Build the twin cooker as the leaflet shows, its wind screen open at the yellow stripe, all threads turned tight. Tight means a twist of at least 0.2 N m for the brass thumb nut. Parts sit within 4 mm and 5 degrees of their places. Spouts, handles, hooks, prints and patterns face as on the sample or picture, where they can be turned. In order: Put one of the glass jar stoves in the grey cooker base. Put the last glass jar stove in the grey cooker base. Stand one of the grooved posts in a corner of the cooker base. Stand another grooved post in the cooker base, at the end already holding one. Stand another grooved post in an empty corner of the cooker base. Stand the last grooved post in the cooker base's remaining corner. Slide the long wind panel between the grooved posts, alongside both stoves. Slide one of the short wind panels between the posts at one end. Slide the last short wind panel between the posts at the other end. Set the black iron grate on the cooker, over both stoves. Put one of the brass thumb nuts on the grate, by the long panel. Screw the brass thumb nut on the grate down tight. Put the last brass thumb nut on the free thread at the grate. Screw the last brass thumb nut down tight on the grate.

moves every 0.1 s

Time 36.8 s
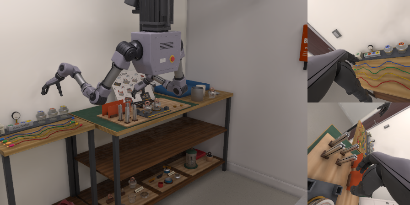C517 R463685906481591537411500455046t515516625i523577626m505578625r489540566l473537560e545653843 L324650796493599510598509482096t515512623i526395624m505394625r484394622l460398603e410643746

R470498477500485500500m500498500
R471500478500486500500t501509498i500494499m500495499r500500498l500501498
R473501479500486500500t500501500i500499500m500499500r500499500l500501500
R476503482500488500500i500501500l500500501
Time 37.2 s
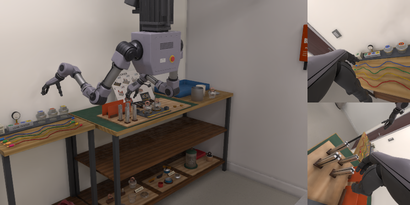C517 R451684897474591532422500437035t515523624i523572625m505573625r489540565l473538559e530655839 L324650796493599510598509482096t515512623i526395624m505394625r484394622l460398603e410643746

R482506486500491500500r500500501
R489506491499494500500m500501500
R493504495500496500500
R497501498500498500500
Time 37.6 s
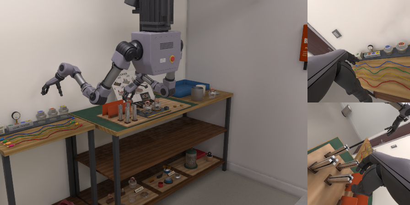C517 R445686893471591530429500429040t515519625i523574625m505574625r489540566l473538560e523655836 L324650797493599510598509482096t515512623i526395624m505394625r484394622l460398603e410643746

hold
R500500500
hold
R500501500
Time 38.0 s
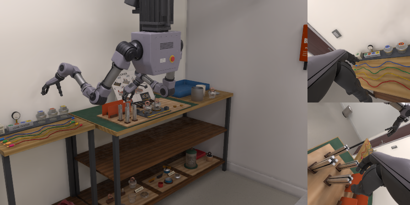C517 R444687892471591529430500429040t515519625i523574625m505574625r489540566l473538560e523655836 L324650796493599510598509482096t515512623i526395624m505394625r484394622l460398603e410643746

R501503500
R501507500
R501512500
R500517500
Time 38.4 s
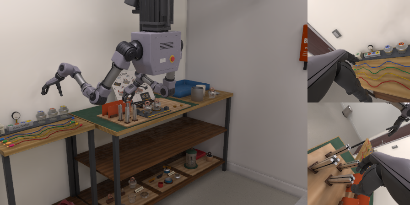C517 R445689892471591529430500429040t515519625i523574625m505574625r489540566l473538560e523655836 L324650796493599510598509482096t515512623i526395624m505394625r484394622l460398603e410643746

R500517500
R500515500
R500511500
R500508500
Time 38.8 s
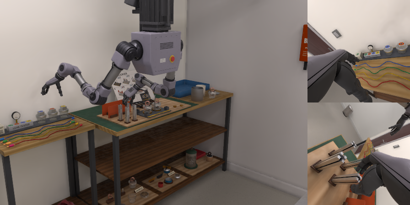C517 R445696892471591529430500429040t515519625i523574625m505574625r489540566l473538560e524655836 L324650796493599510598509482096t515512623i526395624m505394625r484394622l460398603e410643746

R500504500
hold
hold
hold
R500502500t500505500i500497500m500496500
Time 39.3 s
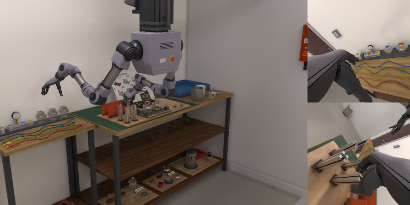C517 R445697892471591529430500429040t515519625i523574625m505574625r489540566l473538560e524655835 L324650796493599510598509482096t515512623i526395624m505394625r484394622l460398603e410643746

R500503500t500506500i500495500m500495500
R500503500t500506500i500495500m500495500
Rt500505500i500495500m500495500
Rt500505500i500495500m500495500
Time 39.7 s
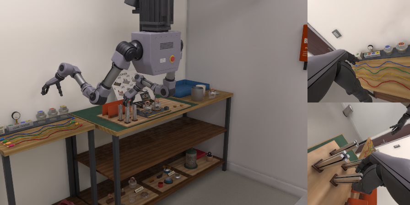C517 R445698892471591529430500429027t515526625i522569625m505568625r489540566l473538560e524655835 L324650796493599510598509482096t515512623i526395624m505394625r484394622l460398603e410643746

Rt500505500i500495500m500495500
Rt500505500i500495500m500495500
Rt500500499i500495500m500495500
Rt500505498i500498499m500498499l500500499
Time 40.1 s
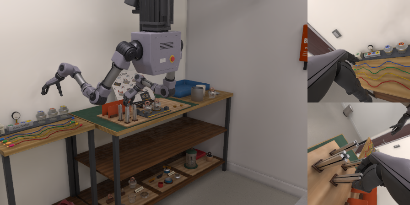C517 R445698892471591529430500429020t515529625i522564626m505563626r489540566l473538560e524655835 L324650796493599510598509482096t515512623i526395624m505394625r484394622l460398603e410643746

Rt501514496i500495498m500495497r500500497l500500498
Rt502523493i499492497m500493496l500500497
Rt502523493i499490497m500491496r500500497
Rt502521493m500490496r500500497l500500498
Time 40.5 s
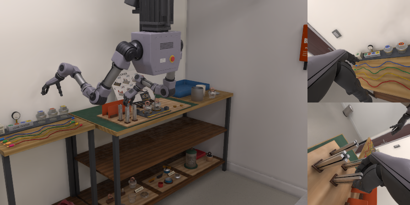C517 R445698892471591529430500429017t515532624i522564625m505564625r489540563l473538557e524655835 L324650796493599510598509482096t515512623i526395624m505394625r484394622l460398603e410643746

R500498500r500500497l500500498
R500494500r500500497l500500498
R500489500r500500497l500500498
R500483502500501500500
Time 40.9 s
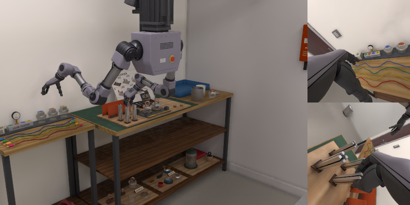C517 R445696892471591529430500429017t515532624i522564625m505563625r489540559l473538555e524655835 L324650796493599510598509482096t515512623i526395624m505394625r484394622l460398603e410643746

R501477505500502500500r500501498l500501498
R505477517500508500500
R509480528500514500500
R512484536500518500500r500501499l500501498
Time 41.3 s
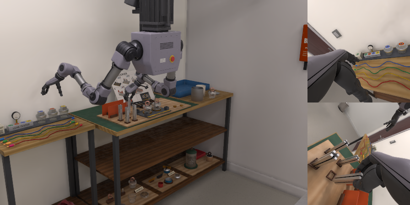C517 R447687899474591532422500437017t515532624i522564625m505563625r488541557l473538553e526654840 L324650796493599510598509482096t515512623i526395624m505394625r484394622l460398603e410643745

R513488537500519500500
R513490537500519500500
R514490537500519500500r500501499l500501499
R516491537500519500500
